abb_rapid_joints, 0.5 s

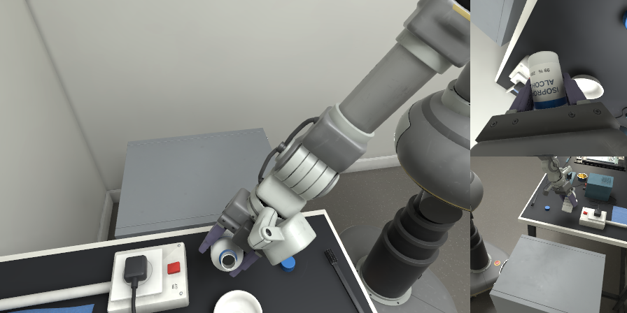R joints -80 61 -20 97 -25 -6 -3, 329 542 78, 38 38 -84, -89 -12 -45, 55. Torso joints 212. Camera 161 749 542, 42 -61 -67, -82 -57 1
MoveAbsJ [-79.6,60.8,-20.1,96.7,-24.8,-5.9,-2.7], vmax, fine, tool0;
g_MoveTo 55.2;
Set_torso [212.4];

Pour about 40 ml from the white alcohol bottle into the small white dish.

MoveAbsJ [-87.8,65.0,-26.0,91.1,-29.0,10.0,-5.7], vmax, fine, tool0;
g_MoveTo 45.3;
